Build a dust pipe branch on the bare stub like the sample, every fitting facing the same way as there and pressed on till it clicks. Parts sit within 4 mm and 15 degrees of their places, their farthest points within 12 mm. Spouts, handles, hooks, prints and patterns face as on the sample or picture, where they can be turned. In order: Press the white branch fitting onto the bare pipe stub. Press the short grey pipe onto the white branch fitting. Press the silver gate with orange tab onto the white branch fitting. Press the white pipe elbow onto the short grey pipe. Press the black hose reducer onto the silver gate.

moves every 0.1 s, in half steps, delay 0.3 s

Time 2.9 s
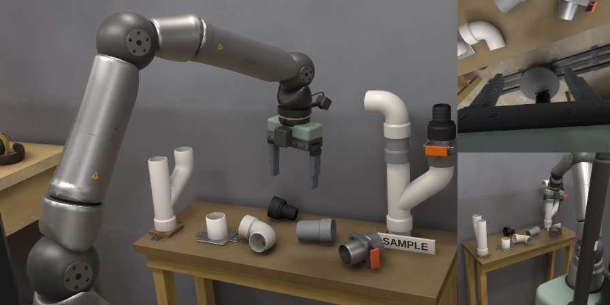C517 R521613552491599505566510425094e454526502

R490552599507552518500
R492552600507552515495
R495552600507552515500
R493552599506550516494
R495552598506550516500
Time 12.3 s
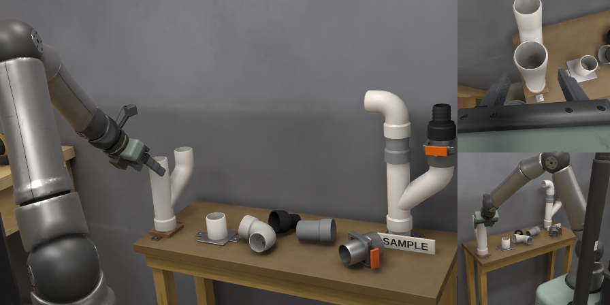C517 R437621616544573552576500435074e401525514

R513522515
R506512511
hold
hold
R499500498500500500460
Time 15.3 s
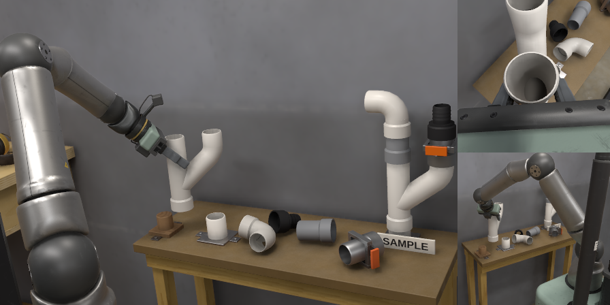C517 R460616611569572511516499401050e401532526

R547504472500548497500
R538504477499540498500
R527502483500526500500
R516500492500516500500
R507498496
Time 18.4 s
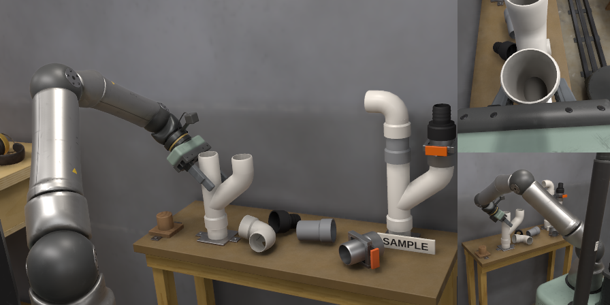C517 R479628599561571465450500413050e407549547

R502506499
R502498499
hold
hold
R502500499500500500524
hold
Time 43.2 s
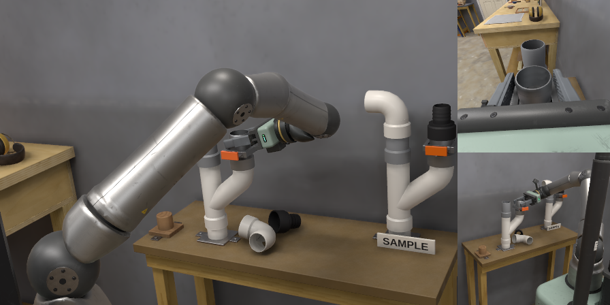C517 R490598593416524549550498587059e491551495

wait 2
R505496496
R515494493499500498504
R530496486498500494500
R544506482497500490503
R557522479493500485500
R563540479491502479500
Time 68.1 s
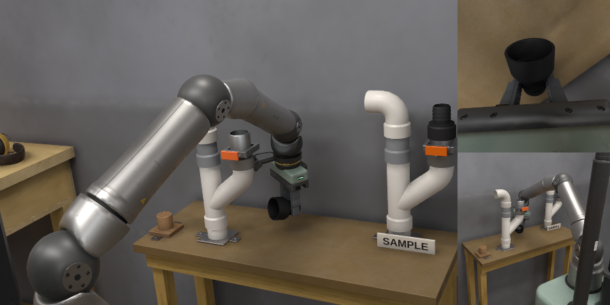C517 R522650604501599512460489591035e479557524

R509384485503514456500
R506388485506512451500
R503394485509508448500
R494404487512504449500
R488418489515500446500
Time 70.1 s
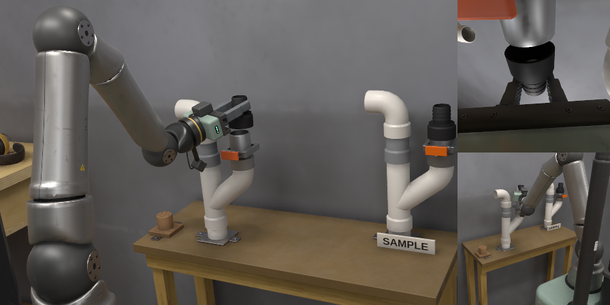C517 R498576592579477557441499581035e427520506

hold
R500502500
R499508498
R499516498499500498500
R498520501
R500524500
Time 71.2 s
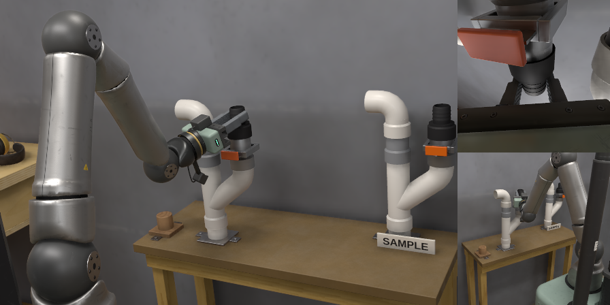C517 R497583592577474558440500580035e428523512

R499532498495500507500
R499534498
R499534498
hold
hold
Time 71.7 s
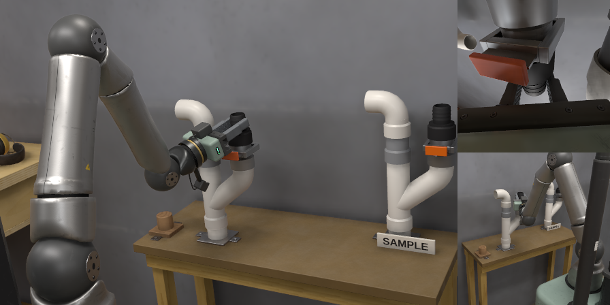C517 R497587591577473558440499580036e429525517

R499534498
R497536497
R497538497
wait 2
R499526498495500504500
R499514498497500503500
R500504500498500501500
R500498500500500500500
R502496499
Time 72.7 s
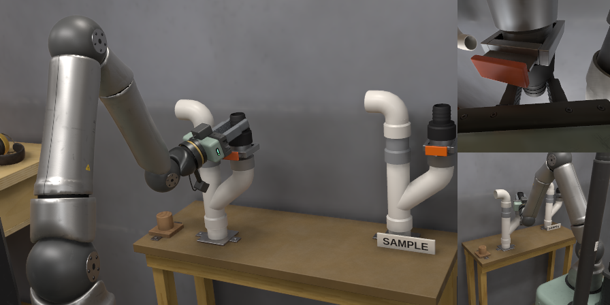C517 R497587591577473558440499580035e429526517

hold
hold
R500498500500500500527
hold
R500502500
hold
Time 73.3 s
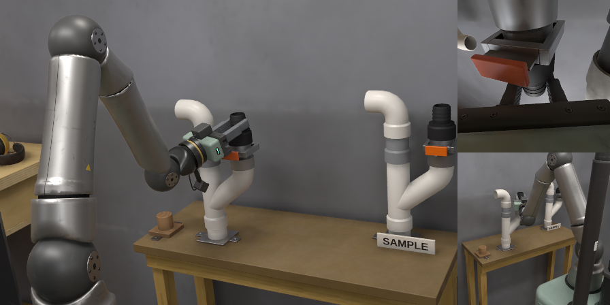C517 R497587592577473558440500580035e429525516

hold
hold
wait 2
R493504495
R485506489
R472508479
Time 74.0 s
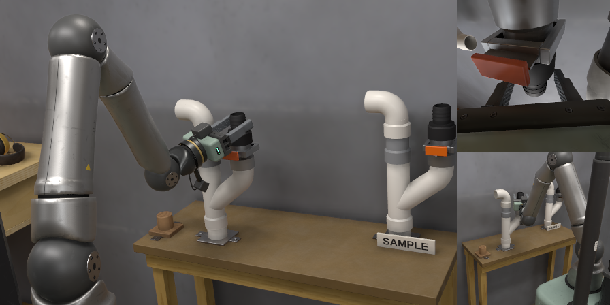C517 R497587591577473558440500580062e429525516

R463512474
R459514469
R462514469
R471512477
R481508487
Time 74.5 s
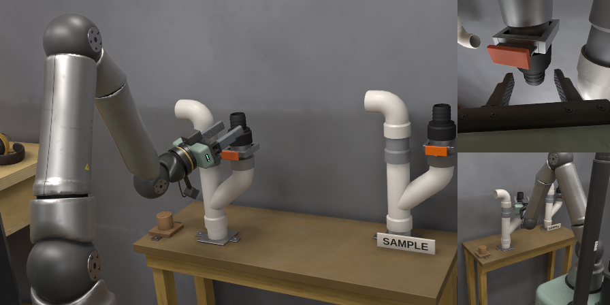C517 R490589586577473558439500580062e427524515

R492504494
hold
hold
hold
hold
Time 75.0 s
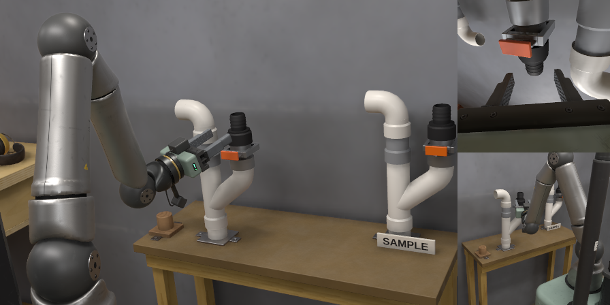C517 R484591582577473558440500580062e425524515

hold
hold
hold
hold
hold
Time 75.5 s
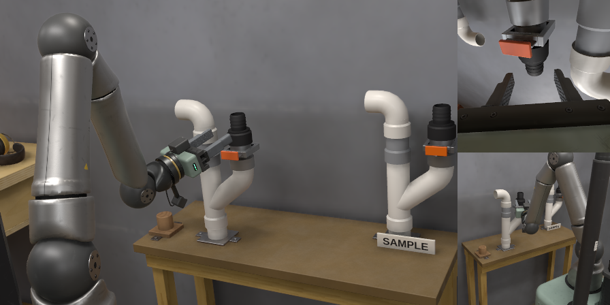C517 R484592582577473558440500580062e425524515

hold
hold
hold
hold
hold
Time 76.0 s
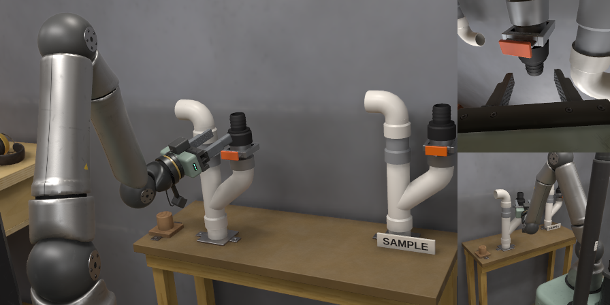C517 R484592582577473558440500580062e425524515

done
